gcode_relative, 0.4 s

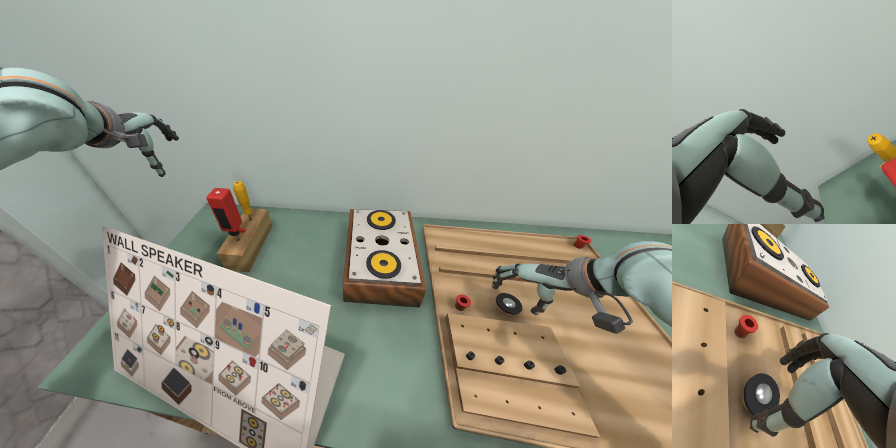R 525 -306 63, 1 0 -100, 72 70 1, 63, tips 13 1 105, 18 78 105, 3 77 105. L 610 437 317, 37 7 -93, -91 -18 -38, 81, tips 13 8 104, 18 -86 105, 3 -87 105. Base. Head 9 29. Camera 206 14 523, 73 13 -67, 15 -99 -4

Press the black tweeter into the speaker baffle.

T1 G91 G1 X2.0 Y-0.4 Z-28.7 A0.0 B0.1 C0.5 S64.0
